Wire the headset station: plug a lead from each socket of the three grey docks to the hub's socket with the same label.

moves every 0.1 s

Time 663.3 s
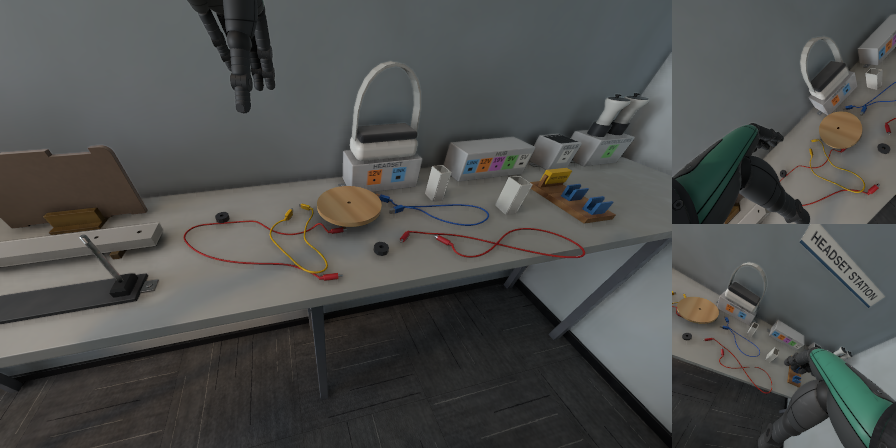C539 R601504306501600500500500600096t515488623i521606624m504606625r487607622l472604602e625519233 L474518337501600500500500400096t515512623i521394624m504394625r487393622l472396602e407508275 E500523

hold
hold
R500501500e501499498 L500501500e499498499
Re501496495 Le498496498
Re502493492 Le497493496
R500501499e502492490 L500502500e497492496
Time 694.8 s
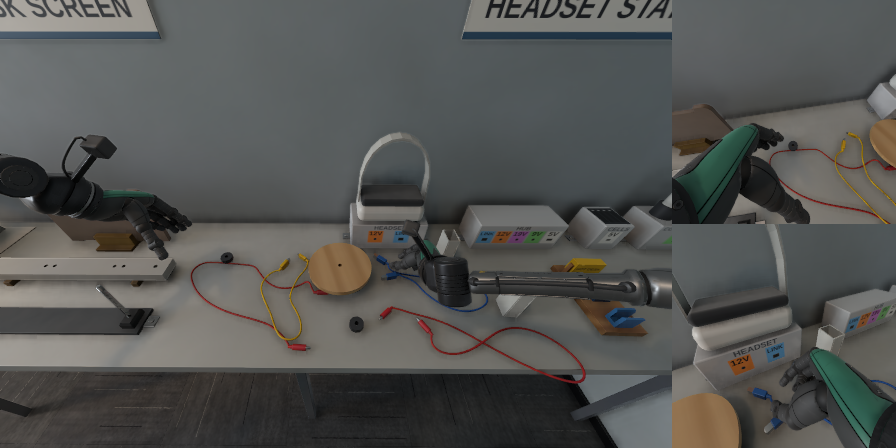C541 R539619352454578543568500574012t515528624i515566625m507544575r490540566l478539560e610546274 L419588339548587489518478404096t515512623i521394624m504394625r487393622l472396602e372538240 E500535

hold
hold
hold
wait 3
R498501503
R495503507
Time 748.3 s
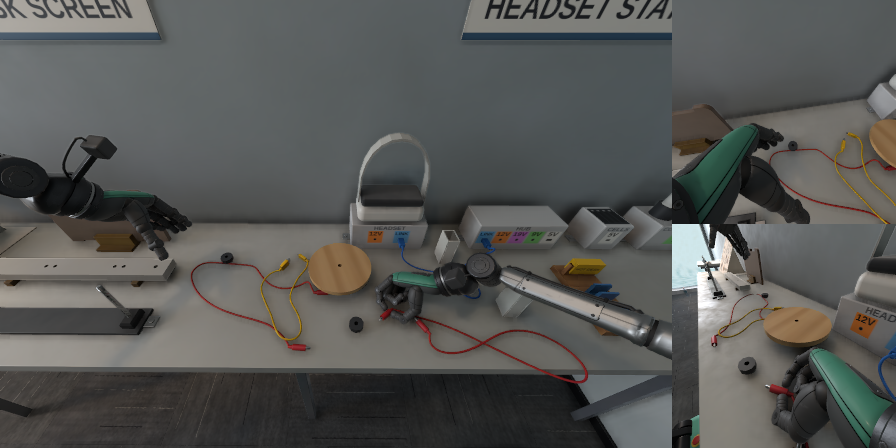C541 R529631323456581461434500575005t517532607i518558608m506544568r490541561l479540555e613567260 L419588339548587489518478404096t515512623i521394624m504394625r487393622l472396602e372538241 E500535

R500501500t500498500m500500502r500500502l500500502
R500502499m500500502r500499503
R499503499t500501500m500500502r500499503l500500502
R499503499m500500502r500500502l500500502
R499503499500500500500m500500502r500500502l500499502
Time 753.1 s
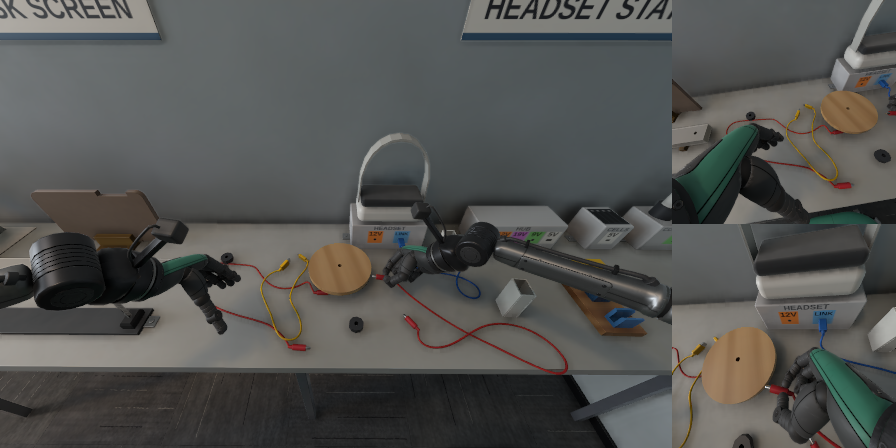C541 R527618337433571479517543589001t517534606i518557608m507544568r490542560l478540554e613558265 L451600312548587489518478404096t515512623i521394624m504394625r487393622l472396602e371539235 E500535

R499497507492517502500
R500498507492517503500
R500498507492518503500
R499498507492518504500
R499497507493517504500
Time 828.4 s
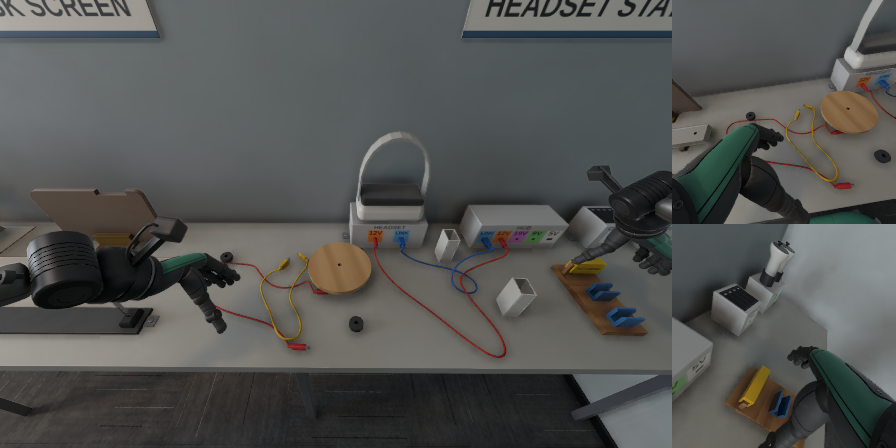C541 R648605339500600507600500500096t515478618i521615618m504616620r488617616l472609599e623551249 L451600312548587489518478404096t515512623i521394624m504394625r487393622l472396602e371539235 E500535

R500500500t500494496m500499501
Rt500498499
Rt500506503i500498501m500499500
Rt500517506i500492503m500495501
R500501500t500501501i500501500m500499500
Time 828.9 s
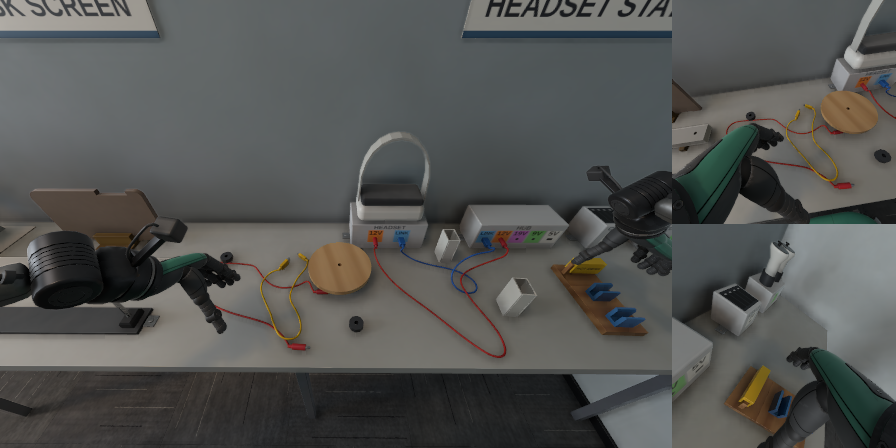C541 R648605339500600507600500500096t515480619i521612620m504614621r488615617l472609599e623551249 L451600312548587489518478404096t515512623i521394624m504394625r487393622l472396602e371539235 E500535

R501509500t500502501i500499501m500499501
R502520500t500494497i500505498m500503499
R503534500t500497499
R503541500
R502539499
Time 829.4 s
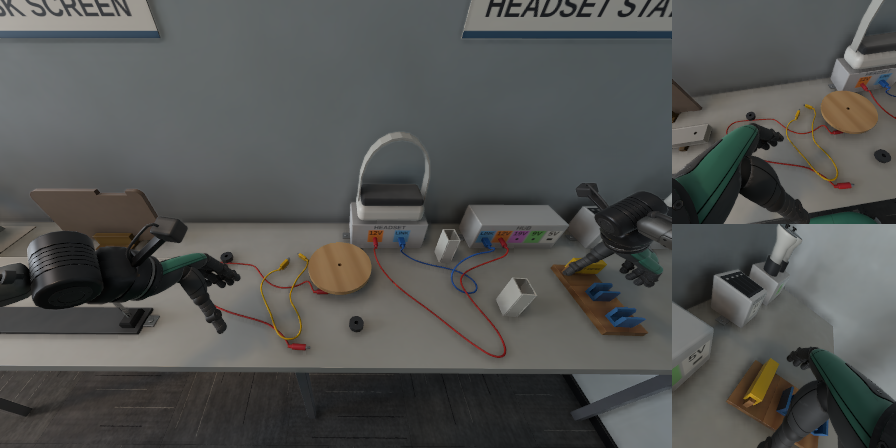C541 R649617339500600507600500500096t515480619i521614620m504614620r488615617l472609599e621555251 L451600312548587489518478404096t515512623i521394624m504394625r487393622l472396602e371539235 E500535

R501529499
R500518499
R499510500
R500504500
R500501500
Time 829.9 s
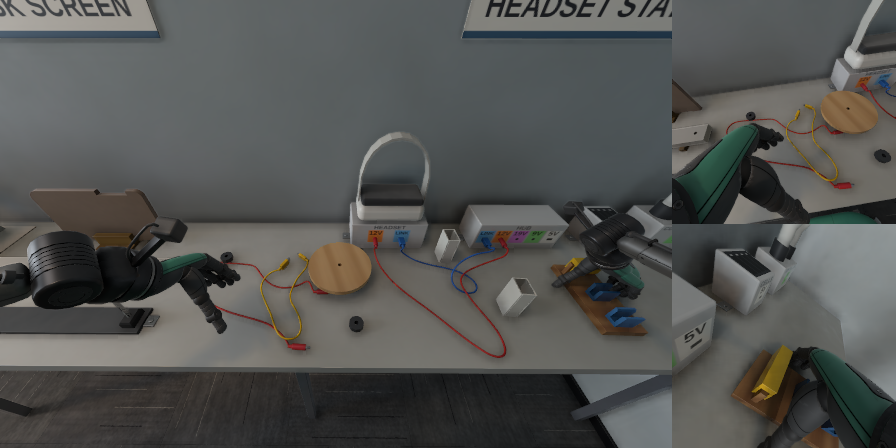C541 R649626339500600507600500500096t515480619i521614619m504615620r488615617l472609599e620558252 L451600312548587489518478404096t515512623i521394624m504394625r487393622l472396602e371539235 E500535

hold
hold
Rt500507504i500494504m500495504r500494503l500492505
Rt500512505i500489506m500489505r500489505l500488507
Rt500513505i500486505m500488504r500488504l500489506
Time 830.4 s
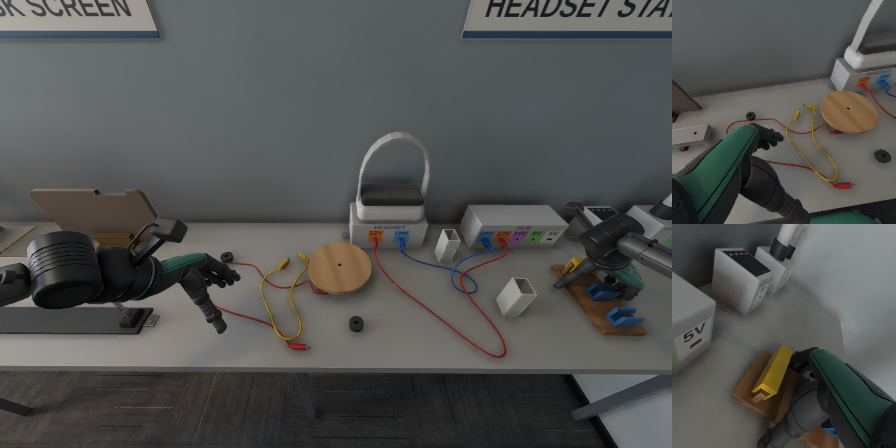C541 R649626339500600507600500500096t515488623i521607624m504607624r488607621l473598605e620558252 L451600312548587489518478404096t515512623i521394624m504394625r487393622l472396602e371539235 E500535

Rt500512503i500486503m500488502r500490502l500496502
Rt500508501i500490501m500489501r500490500l500497502
Ri500501500m500489500r500489500
Rt500503499m500495500r500495500
Rt500503500m500495500r500496500
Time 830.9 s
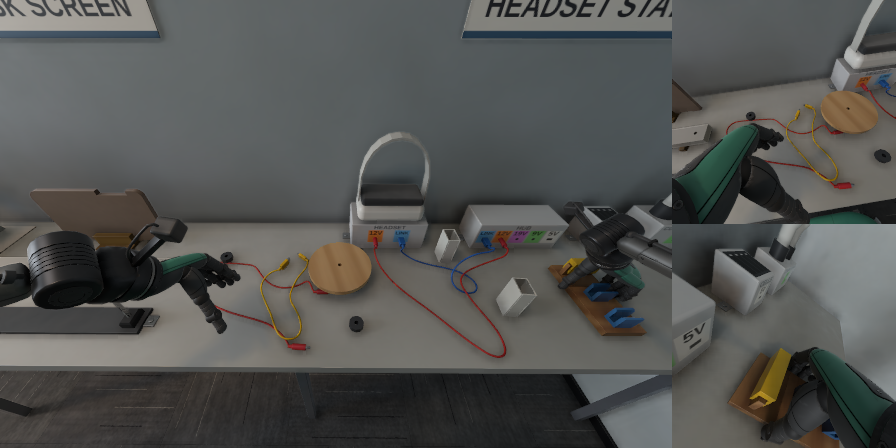C541 R649626339501600507600499500085t515497624i521600625m504595625r488594621l473593608e620558252 L451600312548587489518478404096t515512623i521394624m504394625r487393622l472396602e371539235 E500535

Ri500496500m500500501r500499500
Rt500509501i500493501m500498500r500498500
Rt500515502i500491501m500497500r500497500
Rm500496500
R501500500t499514501i500493501m500494500l500498501
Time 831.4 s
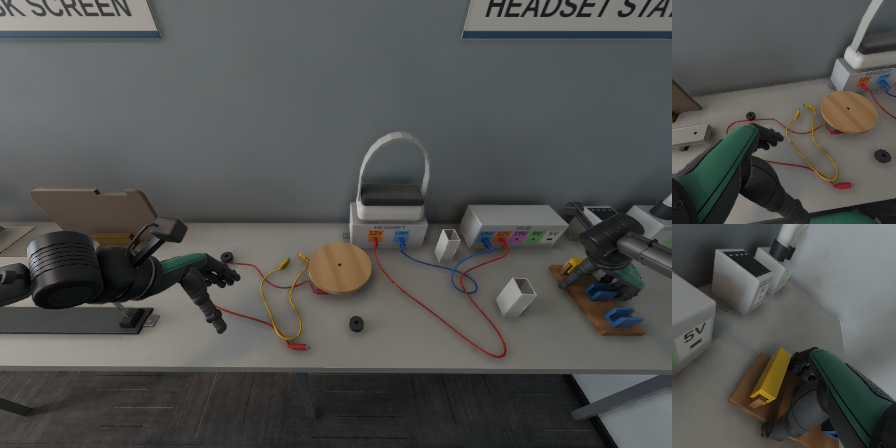C541 R649626339501600507600499500080t516500625i521595626m504595625r488594621l473593608e620558252 L451600312548587489518478404096t515512623i521394624m504394625r487393622l472396602e371539235 E500535

R503500500r500496501
R504500500
R505500500
R504500500
hold
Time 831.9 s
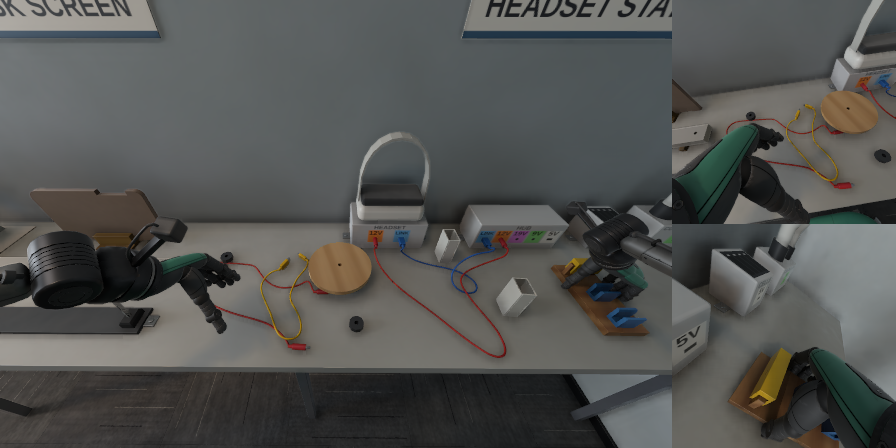C541 R651626339500600507600500500080t516500625i521594626m504594625r487594622l472591608e620558252 L451600312548587489518478404096t515512623i521394624m504394625r487393622l472396602e371539235 E500535

hold
Rt498514500i500495500r500498500
hold
hold
R502500500
R503500500
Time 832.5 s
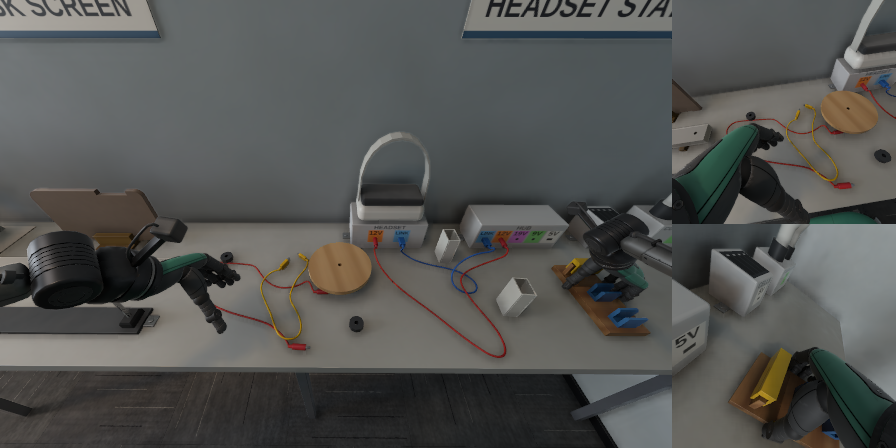C541 R651626339501600507600499500079t515500625i521594626m504594625r487594622l473591609e620558252 L451600312548587489518478404096t515512623i521394624m504394625r487393622l472396602e371539235 E500535

R506500500
R509500500
R512500500
R512500500
R512500500
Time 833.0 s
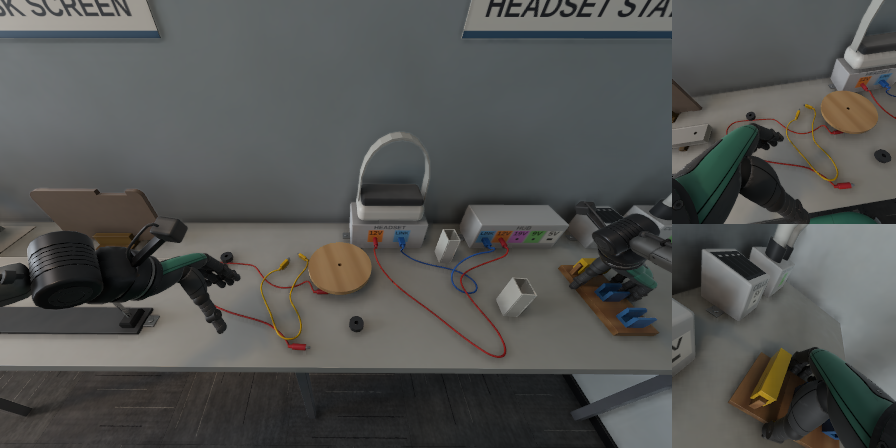C541 R656626339500600507600500500079t515500624i521594626m504594625r487594622l472591609e620558252 L451600312548587489518478404096t515512623i521394624m504394625r487393622l472396602e371539235 E500535

R510500500
R508500500
R505500500
hold
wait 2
Rt500507501i500497501m500498500r500499500
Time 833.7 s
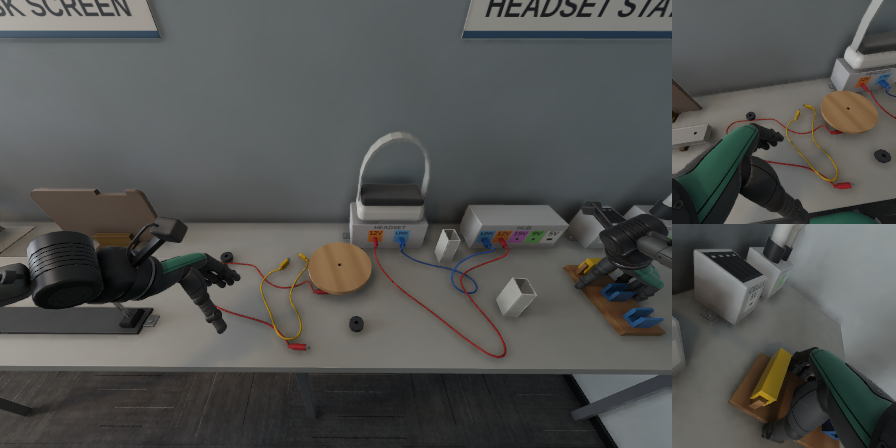C541 R659626339501600507600499500080t515499625i521594626m504594625r487594621l472591609e619559253 L451600312548587489518478404096t515512623i521394624m504394625r487393622l472396602e371539235 E500535

Rt501500500i500499500m500499500r500499500
Rt500499500i500501500m500501500r500501500l500501500
Rt500499500i500502500m500502500r500502500l500502499
Rt500499500i500503500m500503500r500503500l500503499
Rt500498500i500503500m500503500r500503500l500504499
Rt500492499i500506499m500510500r500509500l500507497
Rt500487497i500512496m500517498r500514498l500513493
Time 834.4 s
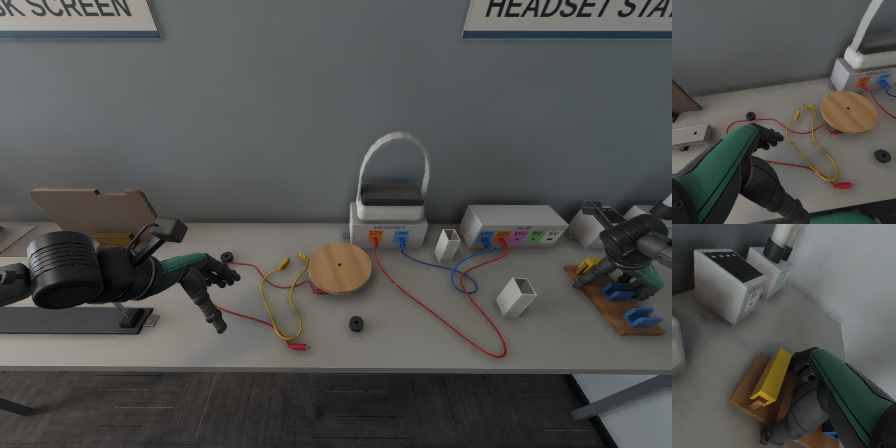C541 R659626339500600507600500500094t515492624i521601625m504602625r487602622l473595607e619559253 L451600312548587489518478404096t515512623i521394624m504394625r487393622l472396602e371539235 E500535

Rm500517497
Rm500508498
Rt500498499m500499500
hold
Rm500497500l499503498
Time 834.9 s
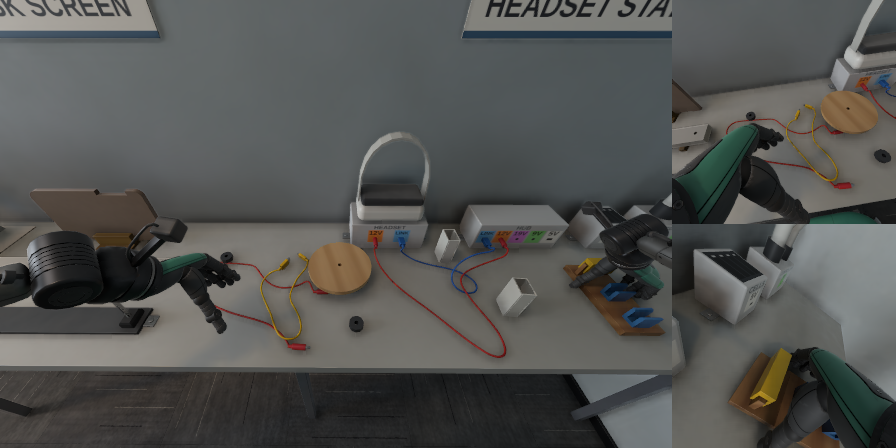C541 R659626339500600507600500500096t515484621i521610622m504611623r487611620l473602603e619559253 L451600312548587489518478404096t515512623i521394624m504394625r487393622l472396602e371539235 E500535

hold
R500499500
R500497500
R500491500
R500483500
R500474500
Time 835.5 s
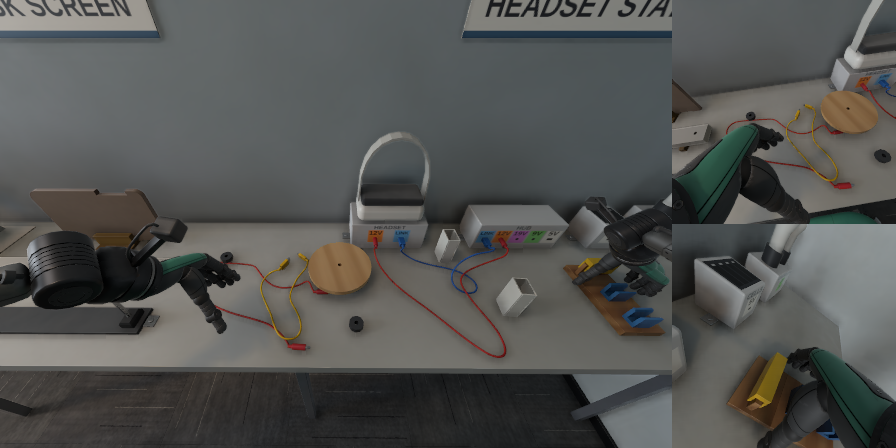C541 R659622339500600507600500500096t515484621i521610622m504610623r487611620l473602603e620557252 L451600312548587489518478404096t515512623i521394624m504394625r487393622l472396602e371539235 E500535

R500467500
R496463500500500501500
R489465500501498502500e506485493
R476470500501496503500e507483490
R463477499502494504500e507485488
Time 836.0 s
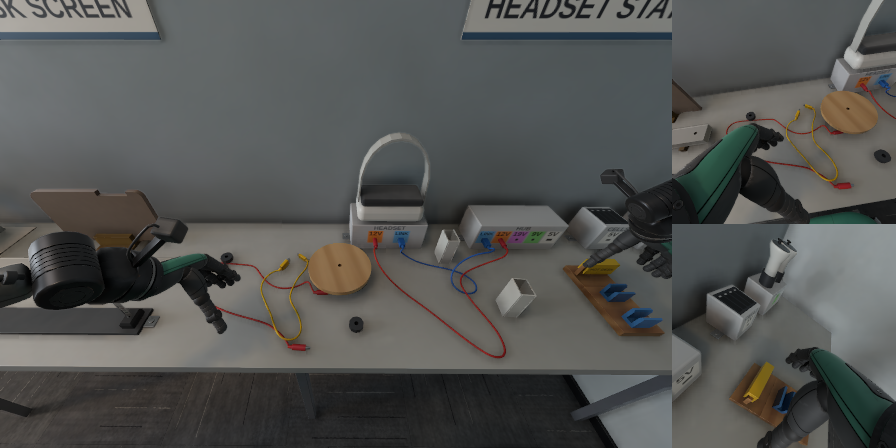C541 R652606339498600509600502503096t515484621i521610622m504610623r487611620l473602603e623551249 L451600312548587489518478404096t515512623i521394624m504394625r487393622l472396602e371538235 E500535

R452484498503492505500
R447486499504490506500
R446488499504489507500
R445488499504488508500
R445488499504488508500
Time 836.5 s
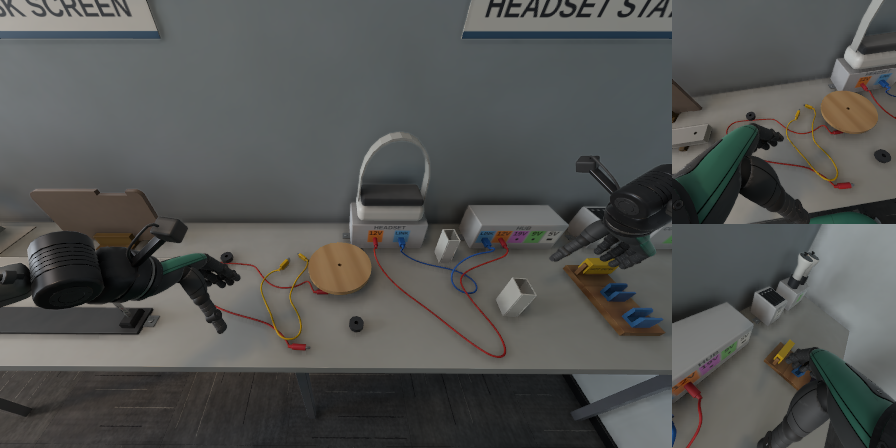C541 R626599338486598514597511521096t515484621i521610622m504610623r487611620l473602603e626546243 L451600312548587489518478404096t515512623i521394624m504394625r487393622l472396602e371539235 E500535

R445487499504488508500
R445487499504488508500
R445488499504488508500
R445488499504488507500
R445488500504488507500
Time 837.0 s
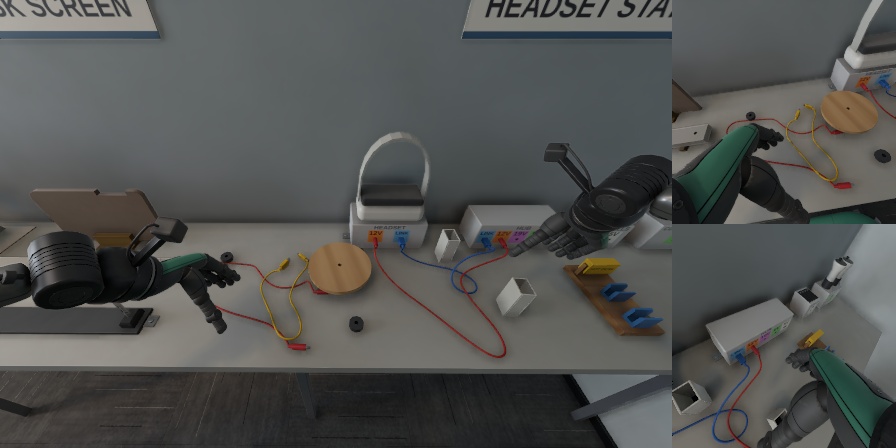C541 R601593338472595516590519540096t515484621i521610622m504610623r487611620l473602603e626545242 L451600312548587489518478404096t515512623i521394624m504394625r487393622l472396602e371539235 E500535

R446487500504489507500
R449488500504490506500
R457490499503492505500
R470493499502495504500
R483496500501497502500
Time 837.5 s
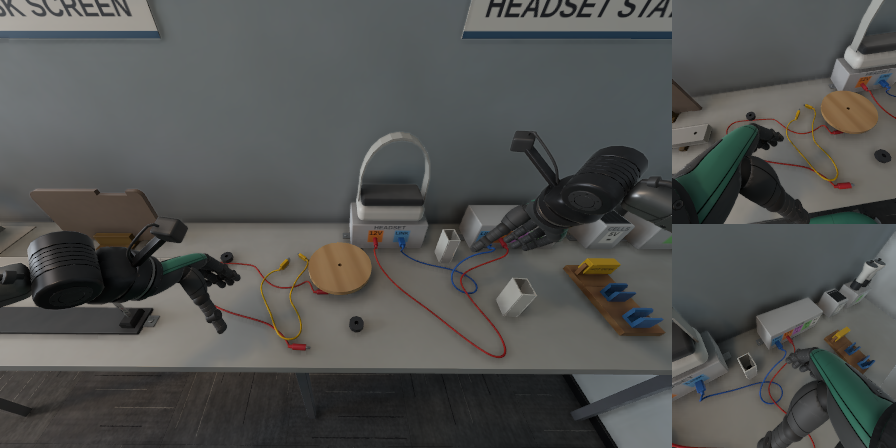C541 R577588338461591517580524554096t515484621i521610622m504610623r487611620l473602603e624548246 L451600312548587489518478404096t515512623i521394624m504394625r487393622l472396602e371539235 E500535

R493498500
hold
R500500500
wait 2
Li499500500m500507500r500502500
Li497500500m500533494r500520501l501508504
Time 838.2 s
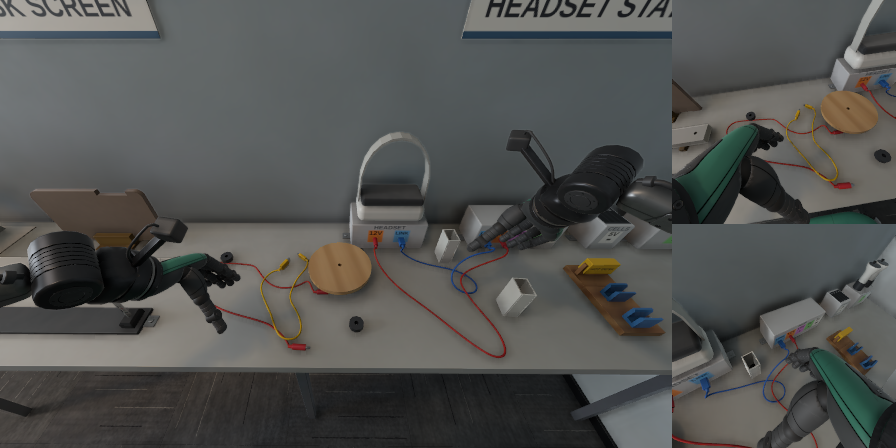C541 R575588338461591517580524555096t515484621i521610622m504610623r487611620l473602603e624549247 L451600312548587489518478404096t515512623i521394624m504398625r488395622l472396602e371539235 E500535

Li495500500m501555473r501552487l503537506
Li495500500m502551457r502562457l507561486
Lm502528461r502542447l506553460
Lr502514461l505527456
Lm500503492r501501487l501504474
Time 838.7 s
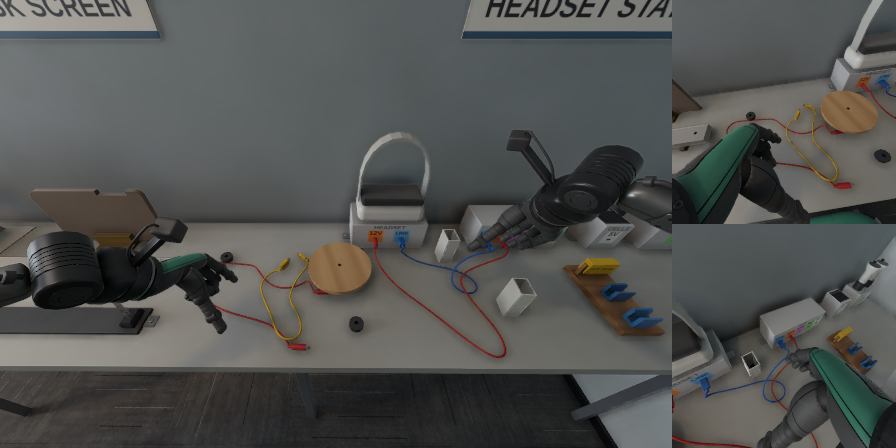C541 R575588338461591517580524555096t515484621i521610622m504610623r487611620l473602603e624549247 L451600312548587489518478404071t515512623i515395624m506456579r490460570l479462567e371539235 E500535

Lm500500494r500500498l500500491
Lr500500498
Lr500499497l500500498
Lr500500498l500500498
Lr500500498
Lr500500499l500500498
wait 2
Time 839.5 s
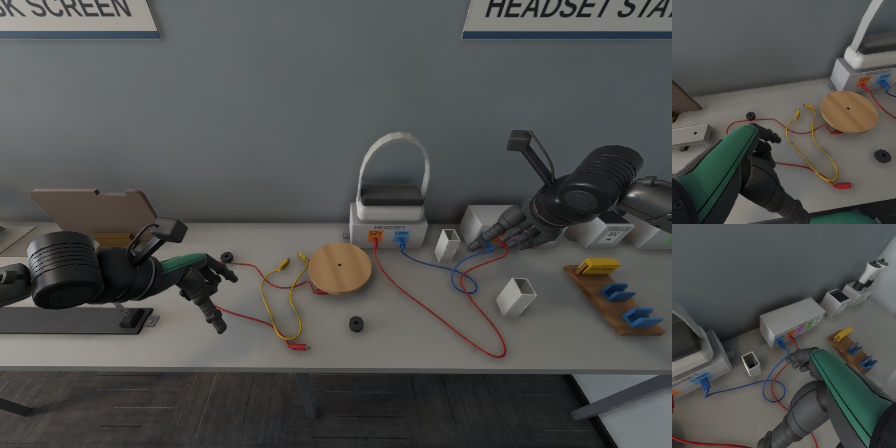C541 R575588338461591517580524555096t515484621i521610622m504610623r487611620l473602603e624549247 L451600312548587489518478404072t515512623i515395624m506456574r490460566l478461560e371539235 E500535

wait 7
L501500502t500498501i500508502
L502501505501502501500t500493502i500513502
L504502510501504502500t500488501i500516501
L506502513502506502500t500487501i500512500
L507502515502507502500i500510500
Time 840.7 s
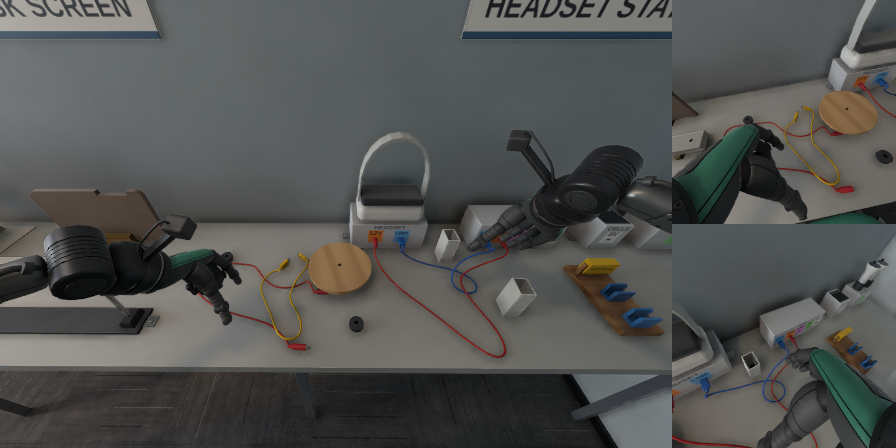C541 R575588338461591517580524555096t515484621i521610622m504610623r487611620l473602603e624549247 L452601316546588488514479403052t515502626i515412625m506456574r490460566l478461560e372540239 E500535

L507502516503507502500t500495499i500512500
L507503517503507503500t500496498i500512500
L508503517503507503500t500492499i500511500
L508503516503507503500t500490500i500512500
L507503516503507502500t500488500i500511500e506502517
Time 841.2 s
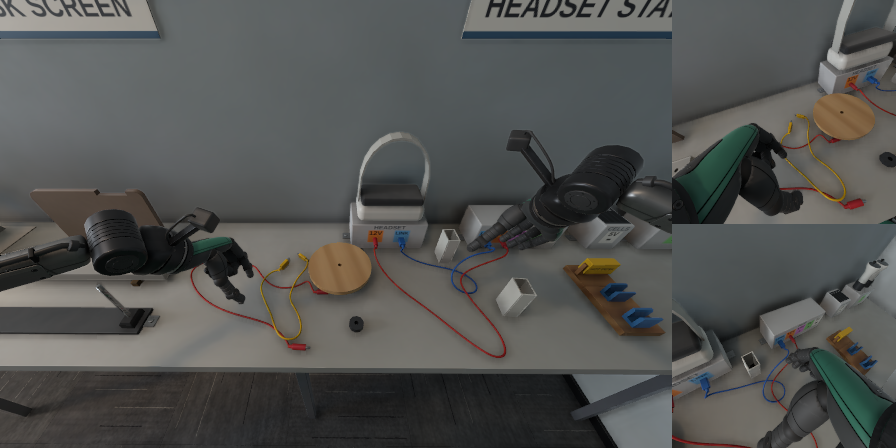C541 R575588338461591517580524555096t515484621i521610622m504610623r487611620l473602603e624549247 L456602324540590486502484401032t515490624i515429626m506456574r490460566l478461560e374543248 E500535

L507503516503508503500t500489500i500506500e506499518
L507502516503508503500t500490500i500504500e507501518
L508503516503509503500t500489500
L508502517503509503500t500499500i500503499
L508503516503509503500t500495499i501507498m500500499r500500499l500500499
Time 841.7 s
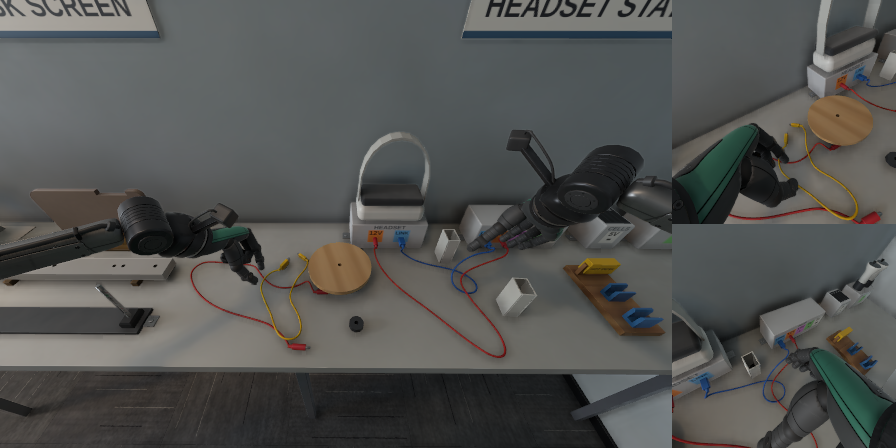C541 R575588338461591517580524555096t515484621i521610622m504610623r487611620l473602603e624549247 L459604332534593485488489401013t515475625i515437626m506456574r490460566l478461560e378544257 E500535

L507503516504509503500t500498500i499500500m500501500r500501500
L507503516504509503500t500495500i499498501r500500501
L507503516504508503500t500498500i500497500m500500501r500500501l501500500
L508502517503508503500t500492498i501507498m500500499r500499499l501499499
L508503516503509503500t500498500i500499500m500499500r500500499l501500500
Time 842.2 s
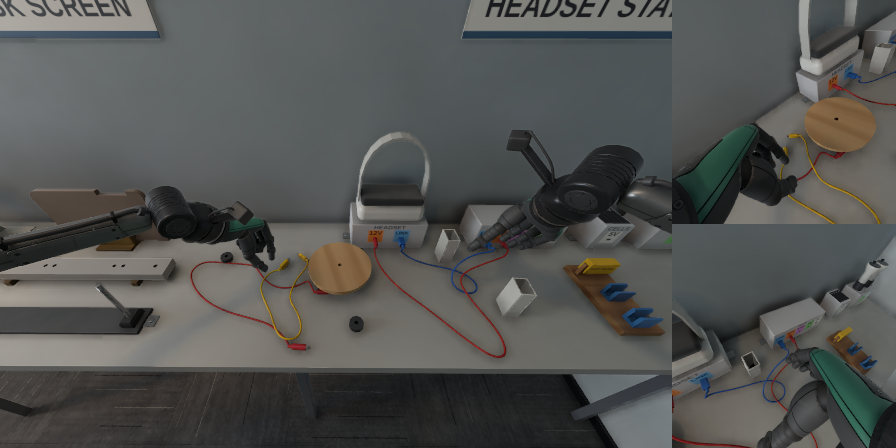C541 R575588338461591517580524555096t515484621i521610622m504610623r487611620l473602603e624549247 L462606340526595486474493404007t515470624i516439625m506457574r490460566l479461559e382545265 E500535

L507502516503509503500
L507503516504509503500m500500501r500500501l500500501
L507502516504509503500
L508503516504509503500
L509503518504509504500
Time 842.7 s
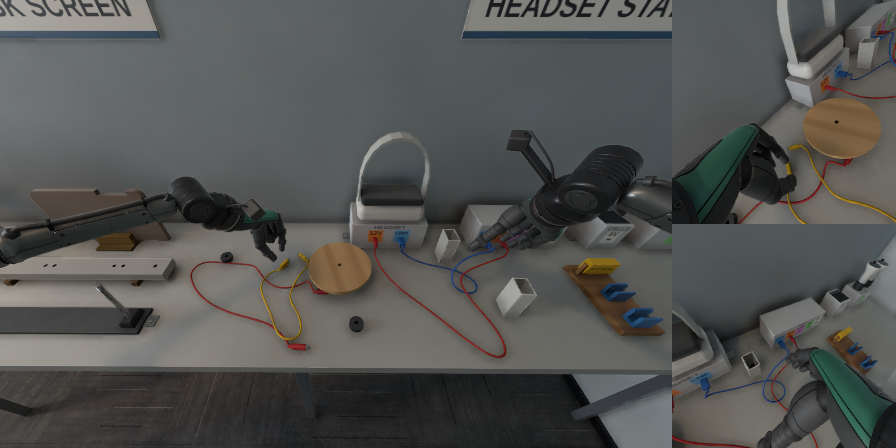C541 R575588338461591517580524555096t515484621i521610622m504610623r487611620l473602603e624549247 L466607349519597488459497409008t515470624i515437625m506456575r490460566l479461560e388547272 E500535

L510504522504511504500
L513505528505513504500e523501523
L515507533505515505500
L514512531505513505500
L511519524504511504500
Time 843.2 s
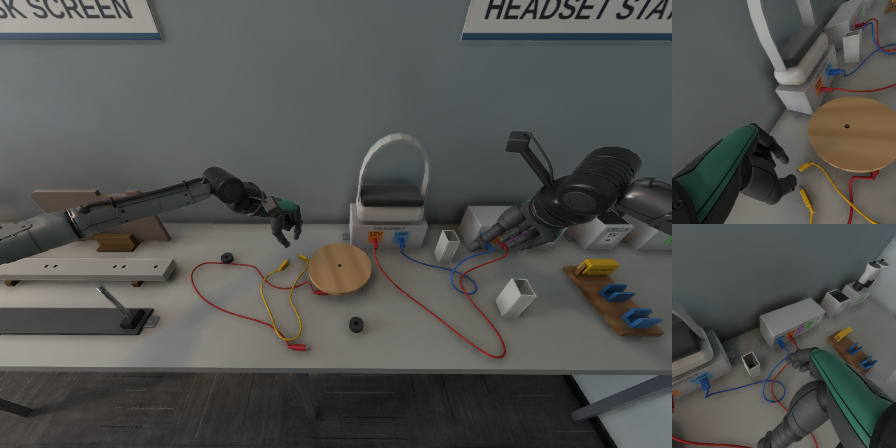C541 R575588338461591517580524555096t515484621i521610622m504610623r487611620l473602603e624549247 L472612363509599492440499420008t515470624i515437625m506456575r490460566l479461560e400549284 E500535

L506521513503506502500
L502519505
L499511500
hold
hold
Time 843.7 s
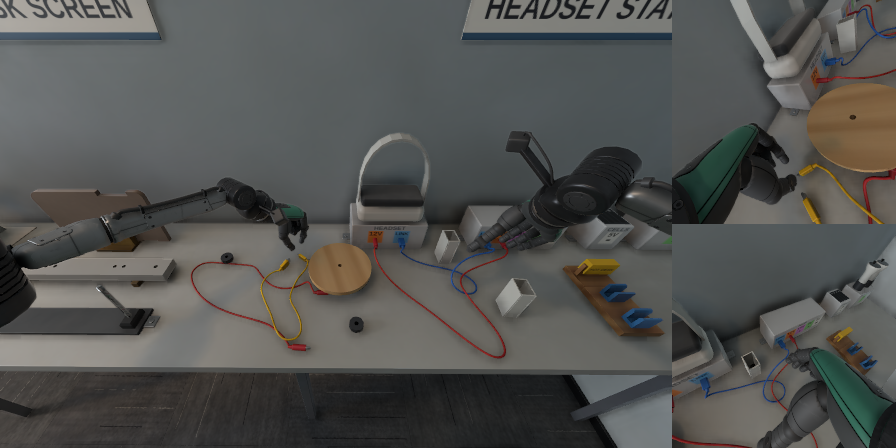C541 R575588338461591517580524555096t515484621i521610622m504610623r487611620l473602603e624549247 L473619366507600494436500423008t515470624i515437625m506456575r490460566l479461560e404553286 E500535

hold
L500500500
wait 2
L503504496
L507509492
L508514491
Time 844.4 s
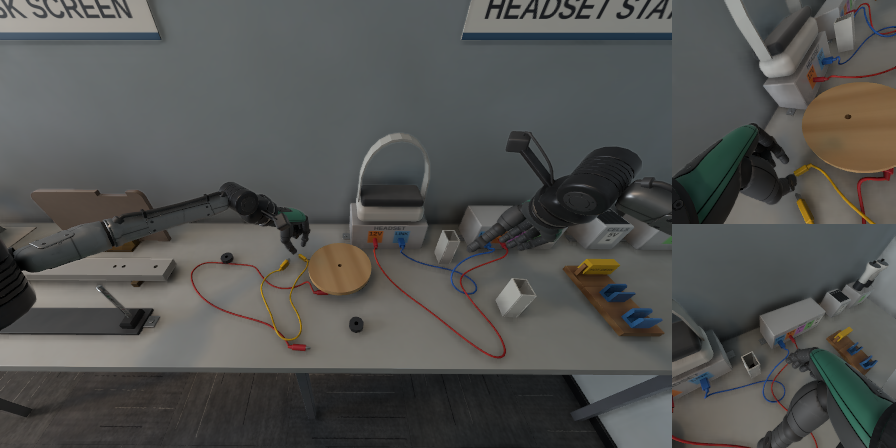C541 R575588338461591517580524555096t515484621i521610622m504610623r487611620l473602603e624549247 L475621364507600494436500423008t515470624i515437625m506456575r490460566l479461560e404553286 E500535

L506516493
L503516495
L501514498
L501510500
L501507500
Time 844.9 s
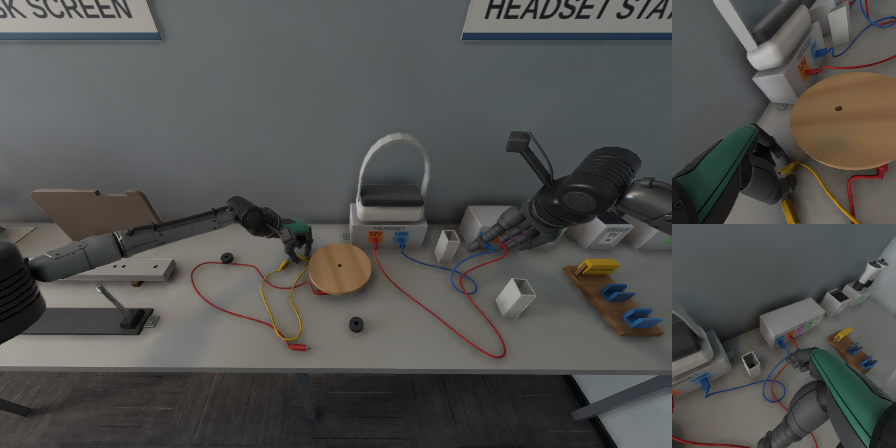C541 R575588338461591517580524555096t515484621i521610622m504610623r487611620l473602603e624549247 L476628363507600494436500423008t515470624i515437625m506456575r490460566l479461560e405557286 E500535

L500503500
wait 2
L500503500
L500504500
Le501498502
L499505499i499498500
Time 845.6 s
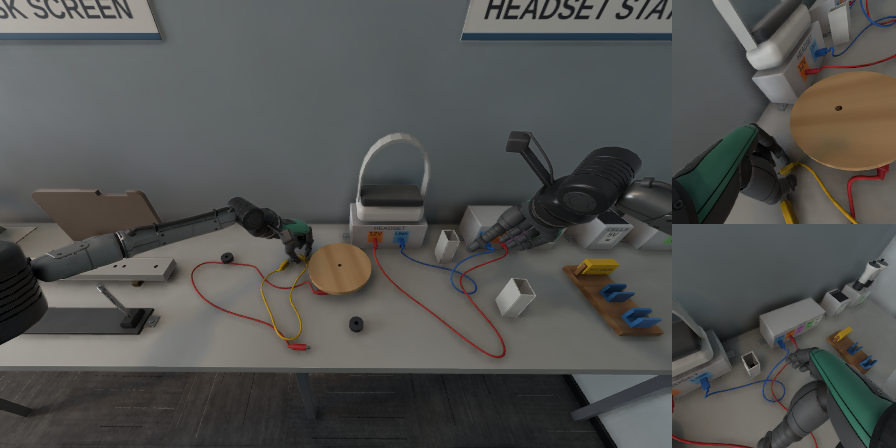C541 R575588338461591517580524555096t515484621i521610622m504610623r487611620l473602603e624549248 L476628363507600495436500423008t515470624i516438625m506456575r490460566l479461560e406557286 E500535

hold
Li499497501
hold
L499503500
L499502500
L499501501t500495500i500504500
hold
Lt500495500i501505500
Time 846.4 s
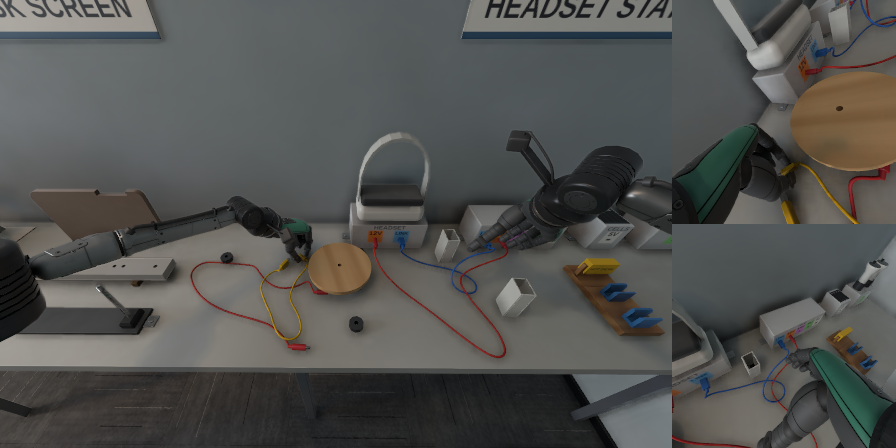C541 R575588338461591517580524555096t515484621i521610622m504610623r487611620l473602603e624549247 L476628363507600494436500423003t515467624i515440626m506456575r490460566l479461560e405556286 E500535

L500501499t500496500i501504500
Lt500495498i501506498m500500499r500500499l500500499
Lt501489496i502512496m500500497r500500497l500500497
Lt501485495i502516494
Li502514495m500500497r500500497l501500497
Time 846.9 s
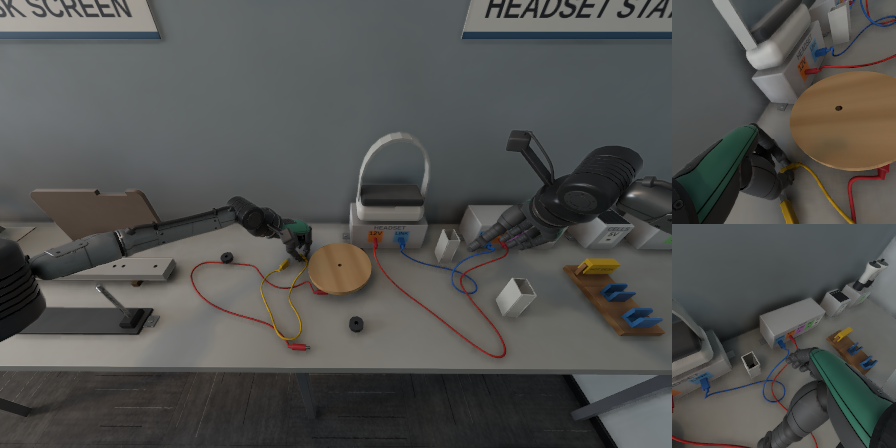C541 R575588338461591517580524555096t515484621i521610622m504610623r487611620l473602603e624549247 L476628363507600494436500423000t515462624i516445625m506456572r490460564l479461557e405556286 E500535

L499498500t502486495m500500497r500500497l501499498
L499496500m500500497r500500497l501499498
L500489500m500500497r500500497l500500498
L501481500m500500497r500500497l500500498
L500476500
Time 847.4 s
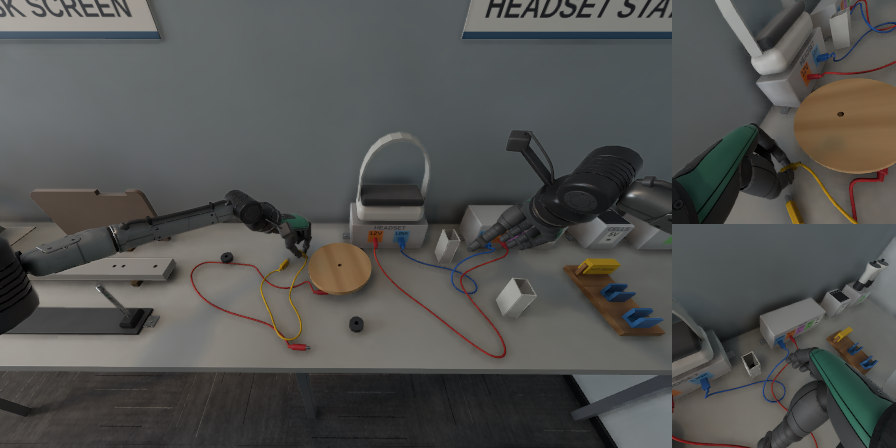C541 R575588338461591516580524555096t515484621i521610622m504610623r487611620l473602603e624549247 L476623363507600494436500423000t515462623i516444625m506456568r490460559l479460554e404554286 E500535

L500479500m500500497r500499497l500499498
L500486500
L500493500m500500497l500499498
Lr499499499
hold
Lm500499498r499499499
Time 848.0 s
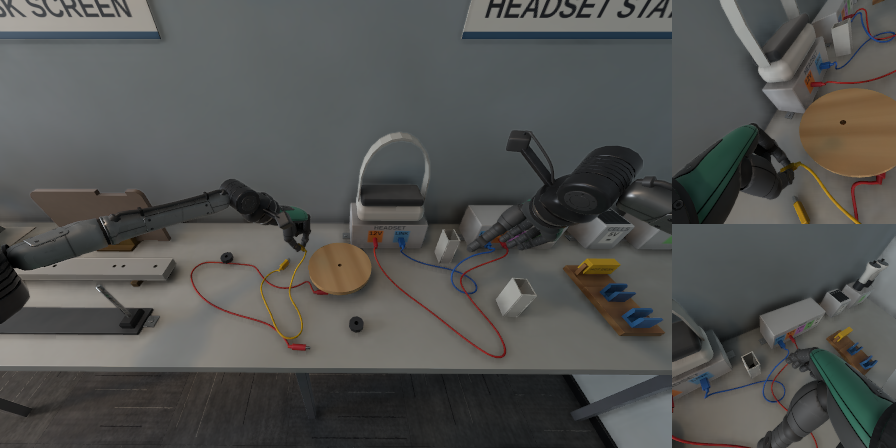C541 R575588338461591517580524555096t515484621i521610622m504610623r487611620l473602603e624549247 L476618363507600494436500423000t515462623i516444625m507455563r490458556l478459551e403552286 E500535

hold
hold
L498500502500496500500
L495501506500492499500
L492501509500487499500
L490502511499484499500
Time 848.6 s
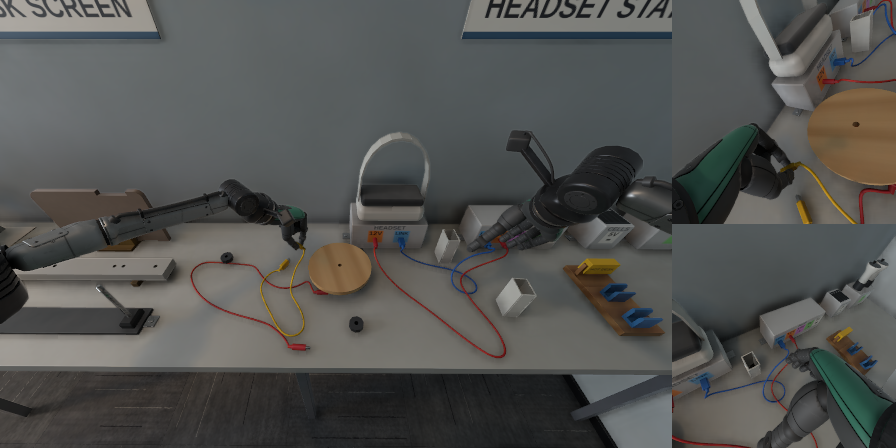C541 R575588338461591517580524555096t515484621i521610622m504610623r487611620l473602603e624549247 L474619366508600495446500416000t515462623i516444625m507455562r490458556l478459551e403552285 E500535

L490502512499481499500e501497501
L490502512500480498500e501497502
L491501512500481498500
L490502511500481499500
L490502512500481499500
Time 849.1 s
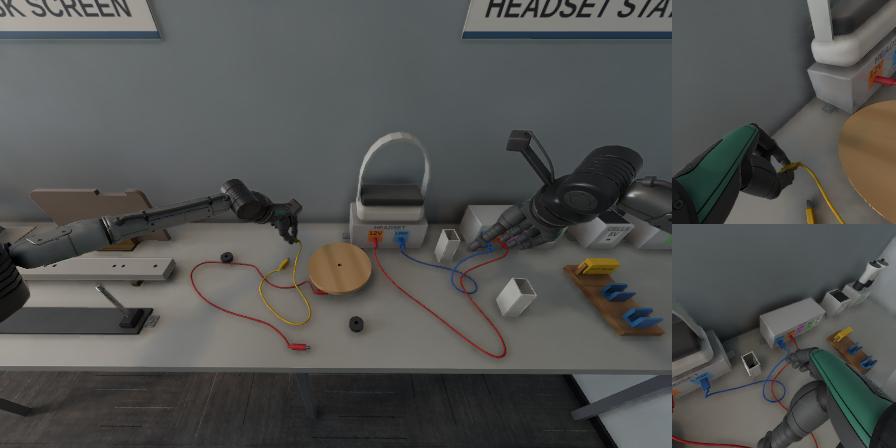C541 R575588338461591517580524555096t515484621i521610622m504610623r487611620l473602603e624549247 L469620372513599497476500403000t515462623i516444625m507455562r490458556l478459551e404552286 E500535

L490503512500481499500
L492504510499485499500
L494508506499490499500
L497511503
L498513501
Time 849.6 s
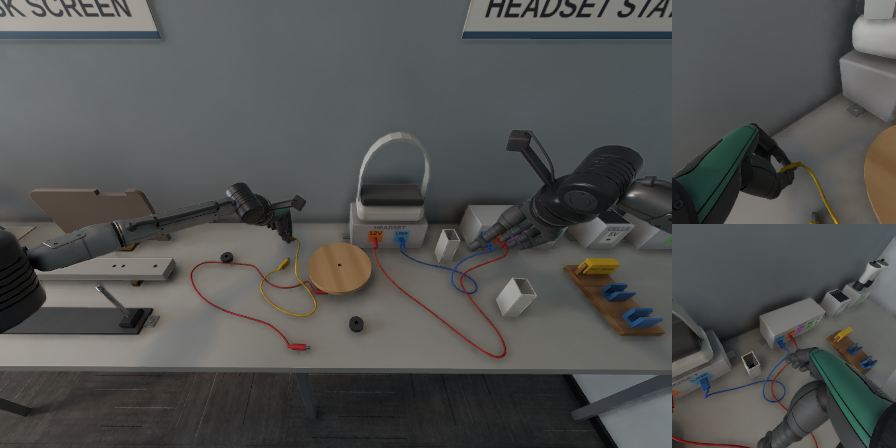C541 R575588338461591517580524555096t515484621i521610622m504610623r487611620l473602603e624549247 L466623375515599498495499400000t515462623i516444625m507455562r490458556l478459551e406554287 E500535

L500513500
L500513499
L500509500
L500505500
hold
